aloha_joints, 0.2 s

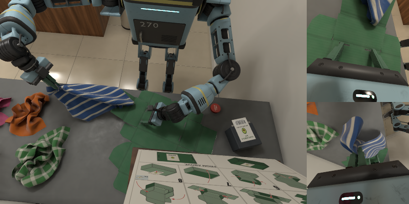R joints 125 72 -104 89 -66 81 -57, 492 -426 218, 10 36 -93, -95 30 1, 4. L joints 84 19 -84 71 108 -58 -67, 507 -21 18, -17 -65 -74, -97 25 0, 80. Torso joints 467. Base. Camera 858 29 896, -44 -2 -90, -10 99 3
[1.465, 0.340, -1.466, 1.240, 1.886, -1.013, -1.176, 0.73, 2.189, 1.252, -1.816, 1.550, -1.157, 1.408, -0.999, 0.04, 0.467, 0.000, 0.000, 0.000]

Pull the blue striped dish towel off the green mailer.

[1.461, 0.333, -1.476, 1.230, 1.876, -1.011, -1.174, 0.73, 2.196, 1.254, -1.805, 1.510, -1.153, 1.441, -1.031, 0.00, 0.466, 0.000, 0.000, 0.000]
